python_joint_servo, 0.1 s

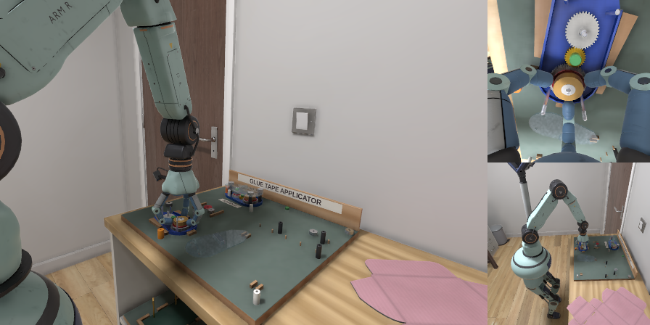R joints -19 31 121 -4 23 41, 379 140 33, -1 0 -100, 95 -31 -1, 44, tips 0 -30 132, 26 15 132, -26 15 132. Torso joints 303. Base. Camera 15 -418 357, 72 66 -23, 68 -73 4
arm.servo_j([-0.338, 0.541, 2.115, -0.076, 0.395, 0.724])
arm.gripper.move(0.044)
arm.move_thumb(0.000, -0.030, 0.132)
arm.move_index(0.026, 0.015, 0.132)
arm.move_middle(-0.026, 0.015, 0.132)
torso.move(0.303)
base.move(0.000, 0.000, 0.000)

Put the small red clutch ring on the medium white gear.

arm.servo_j([-0.339, 0.498, 2.115, -0.069, 0.439, 0.717])
arm.gripper.move(0.045)
